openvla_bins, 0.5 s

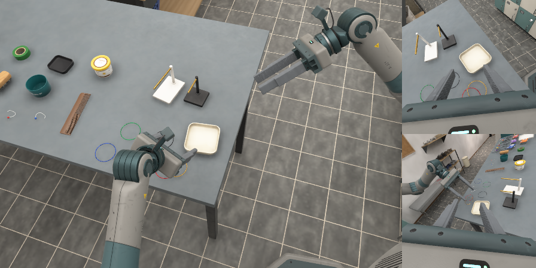R 159 -134 851, -83 49 27, -3 -53 85, 60. L -60 29 945, 34 -16 93, 81 56 -19, 80. Camera 916, -5 -51 -86

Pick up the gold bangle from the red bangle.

128 128 128 128 128 128 119 122 148 140 106 156 189 165
